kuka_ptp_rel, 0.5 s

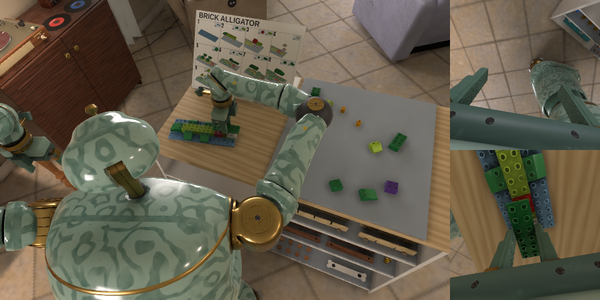R joints 119 33 -94 99 -118 107 -44, 575 -134 69, 0 1 -100, 97 -24 0, 31. L joints 55 127 -9 140 162 -101 65, 335 354 196, 0 0 -100, 0 -100 0, 110. Torso joints 104. Base. Camera -65 -246 857, 56 12 -82, 5 -99 -11

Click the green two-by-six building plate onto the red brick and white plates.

R: PTP_REL {A1 -1.38, A2 -2.69, A3 -0.46, A4 -3.05, A5 -0.26, A6 -1.95, A7 -2.48}
R: GRIP(0.0)
L: PTP_REL {A1 0.02, A2 -0.04, A3 -0.09, A4 -0.03, A5 -0.05, A6 -0.02, A7 -0.03}
